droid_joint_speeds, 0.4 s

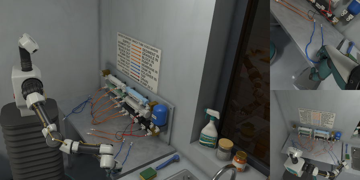R joints 18 49 60 83 -75 -63, 411 -521 821, -9 11 -99, 79 61 0, 28, tips 16 17 107, 16 77 108, 7 44 74, -10 41 64, -22 39 59. Torso joints 397. Base. Camera 71 -1619 1970, 35 83 -44, 93 -37 5

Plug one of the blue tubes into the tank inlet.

[-0.01, 0.21, 0.56, -0.11, -0.38, 0.16, 0.71, 0.000, 0.000, 0.000, 0.000, 0.000, 0.000, 0.000, 0.000, 0.000, 0.000, 0.000, 0.003, 0.000, 0.000, 0.000, 0.000, 0.000, 0.000, 0.000]
